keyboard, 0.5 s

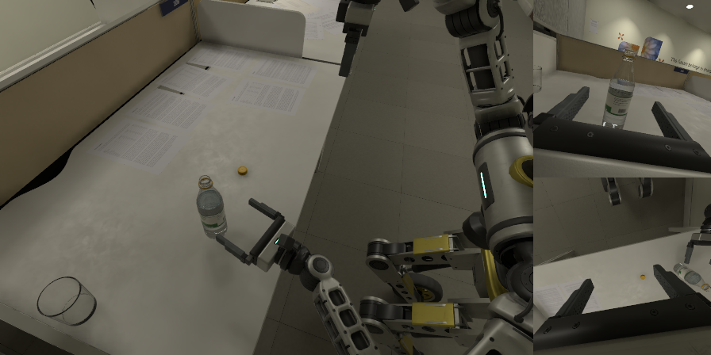R 190 307 632, -3 100 0, -33 0 -94, 105. L -59 566 365, -82 -7 57, 57 0 82, 110. Camera 1442, 1 75 66, 100 -1 0

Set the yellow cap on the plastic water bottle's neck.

R> a71 f96 s1 i2 q2 j8 x13 L> a61 f8 w43 x13
